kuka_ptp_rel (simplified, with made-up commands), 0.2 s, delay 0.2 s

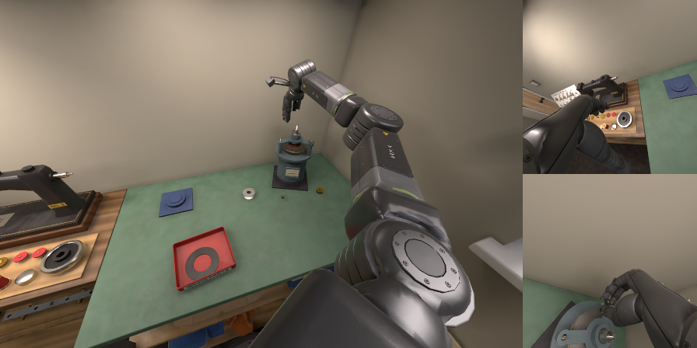R joints 98 67 -84 52 -113 69 -151, 527 -674 317, 0 1 -100, 73 -68 -1, 5, tips 15 38 124, 24 60 125, 6 56 125, -10 43 56, -22 42 51. L joints 111 38 -86 95 -103 86 -122, 530 146 418, 0 0 -100, -100 0 0, 96, tips 15 12 123, 21 -106 124, 4 -106 125, -13 -107 122, -28 -104 102. Torso joints 352. Base. Head -44 40. Camera 57 -61 653, 54 -53 -65, -69 -72 1

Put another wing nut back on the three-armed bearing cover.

R: PTP_REL {A1 -1.64, A2 -1.38, A3 0.37, A4 -5.09, A5 1.25, A6 -2.39, A7 -2.29}
R: GRIP(0.0)
L: PTP_REL {A1 0.02, A2 0.07, A3 0.02, A4 0.09, A5 0.01, A6 0.01, A7 0.03}
